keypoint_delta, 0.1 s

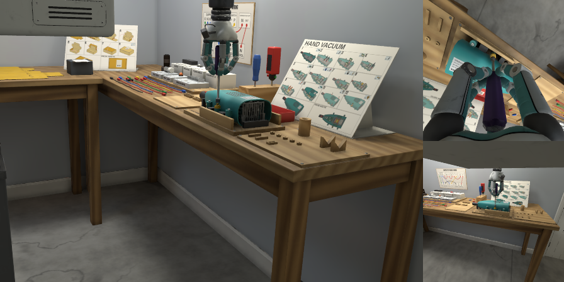R 30 155 1360, 1 100 5, -14 -5 99, 19, tips 0 -19 145, 19 -6 146, 11 14 145, -10 13 144, -16 -5 145. Base. Camera 1179, 1 27 96, 100 -4 0

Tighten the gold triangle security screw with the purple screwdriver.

R502500500502499518488501482t501520487i470500480m492484490r507488492l521502487 B500500500
